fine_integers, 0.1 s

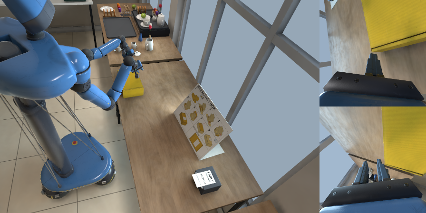R 649 -106 946, 66 15 -74, -70 48 -53, 26. L 721 32 884, 5 -62 -78, -45 69 -57, 0. Base. Camera -327 -1016 1971, 56 39 -73, 65 -76 9
64942,-10574,94638,-12827,20554,-3114,2636,72055,3159,88406,6874,-27821,9851,0,0,0,0

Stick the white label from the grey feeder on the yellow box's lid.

63071,-15155,94929,-10835,20685,-2539,2636,70371,1718,90560,9197,-26025,9011,26,4,17,-4
